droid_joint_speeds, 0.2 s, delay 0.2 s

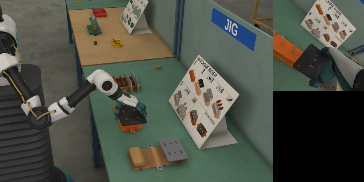R joints 25 35 103 34 -86 7, 531 -397 114, 1 0 -100, 100 1 1, 96, tips 15 -8 123, 21 116 117, 4 111 122, -12 114 117, -28 108 100. Torso joints 354. Base. Camera 221 -1607 960, 24 83 -50, 96 -27 1

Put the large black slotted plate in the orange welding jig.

[0.11, -0.59, 0.08, -0.56, -0.24, -0.11, 0.05, 0.000, 0.000, 0.000, 0.000, 0.000, 0.000, 0.000, 0.000, 0.000, 0.000, 0.000, 0.000, 0.000, 0.000, 0.000, 0.000, 0.000, 0.000, 0.00]
